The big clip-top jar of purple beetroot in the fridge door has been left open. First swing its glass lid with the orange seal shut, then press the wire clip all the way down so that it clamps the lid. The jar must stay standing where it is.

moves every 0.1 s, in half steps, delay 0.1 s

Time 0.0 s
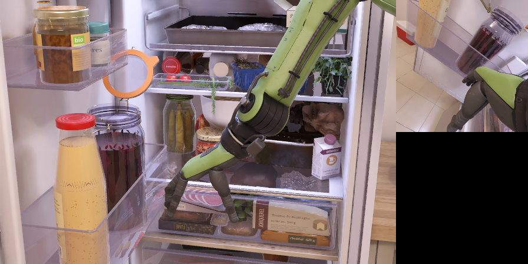C518 R502613484500600500402500520096t515488623i521606624m504606625r487607622e566504488

hold
R502494500501506504500
R504486503505514513500
R509476506508520520500
R511470506508524522500
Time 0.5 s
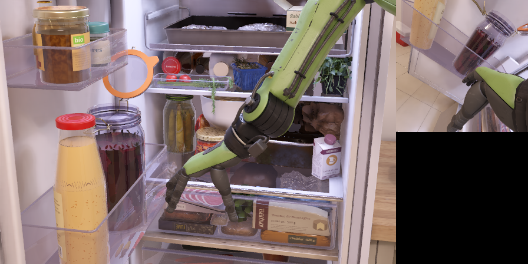C518 R502611484492600504404491528096t515488623i521606624m504606625r487607622e572507490

R511466508507528524500
R508464510508530522500
R506462511506530522500
R503458515506530522500
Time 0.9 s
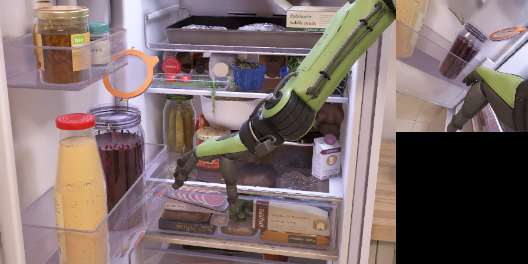C518 R503603487477597513416474547096t515488623i521606624m504606625r487607622e586514492

R498454522504528523500
R492450529501528525500
R482446537499526526500
R474442546498524528500
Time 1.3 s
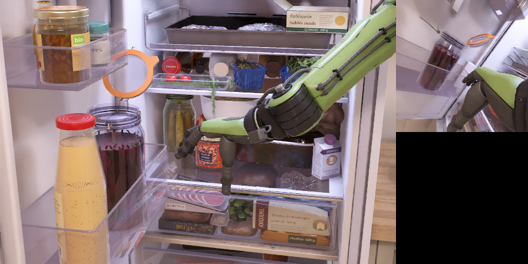C518 R501592493464591520433459563096t515488623i521606624m504606625r487607622e595522493

R467440554496522530500
R463436560492520531500
R462436558490516531500
R463436552490510531500
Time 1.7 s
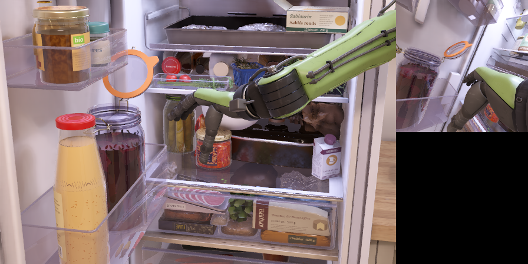C518 R493579506447582522454451574096t515488623i521606624m504606625r487607622e597524492

R470446537493506525500
R480460520494502519500
R486474509495500513500
R491484504
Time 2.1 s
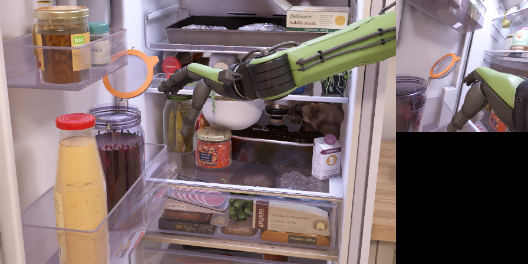C518 R488570511436575519463448577096t515488623i521606624m504606625r487607622e599528492

R496492501500500502500
hold
hold
R498498498500500502500
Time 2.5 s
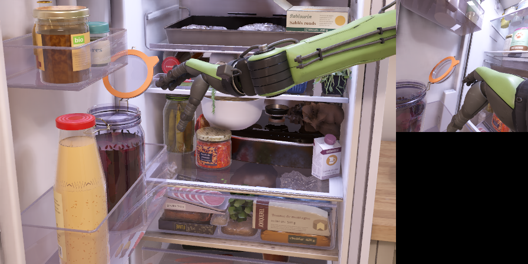C518 R487569511436574519464448577096t515488623i521606624m504606625r487607622e598527492

R489484492499494506500
R476470487498488512500
R473464484497486514500
R475468481497486514500
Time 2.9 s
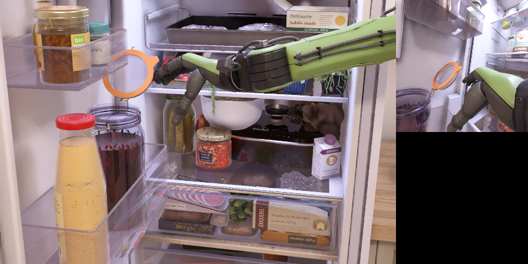C518 R483563509430570513462447576096t515488623i521606624m504606625r487607622e599531492

R482472480500490510500
R488476479503492507500
R491476474507494504500
R492474468512496502500
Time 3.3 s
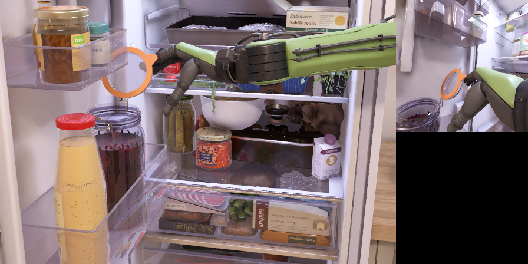C518 R480558504425566510460443572096t515488623i521606624m504606625r487607622e599535491

R493476462514496503500
R492480460514494501500
R493488456516492501500
R493494452515494499500
